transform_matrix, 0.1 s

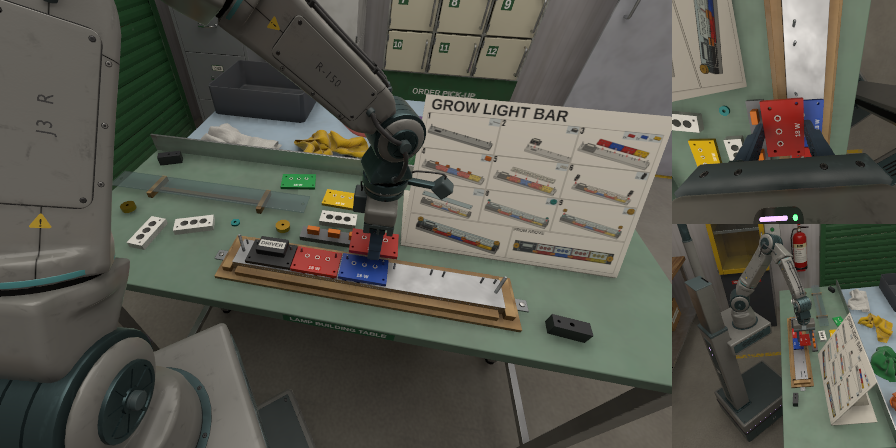R 177 -418 76, 1 0 -100, -79 62 -1, 55. Base. Camera -132 -162 509, 62 -35 -71, -48 -88 1
matrix: -0.618 -0.786 0.010 0.177 -0.786 0.618 0.000 -0.418 -0.007 -0.008 -1.000 0.076; gripper: 0.055
base: 0.000 0.000 0.000

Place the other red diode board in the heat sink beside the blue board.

matrix: -0.624 -0.782 0.003 0.126 -0.782 0.624 -0.003 -0.441 0.000 -0.004 -1.000 0.076; gripper: 0.045
